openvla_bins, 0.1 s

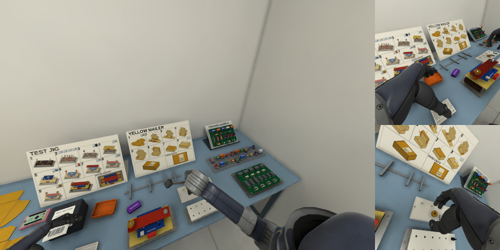R 7 315 632, 0 85 52, -8 -52 85, 38, tips 15 21 125, 24 73 125, 7 73 125, -10 40 66, -21 40 59. L -416 398 435, 53 60 60, 6 68 -73, 96, tips 15 12 123, 21 -106 124, 4 -106 125, -13 -107 122, -28 -104 102. Base. Camera 714, 0 -85 -53

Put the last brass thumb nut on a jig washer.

136 130 139 128 130 129 100 128 128 128 128 128 128 128 128 128 128 128 128 128 128 128 128 128 128 128 128 128 255 128 128 128 128 128 128 128 128 128 128 128 128 128 128 128 128 128 128
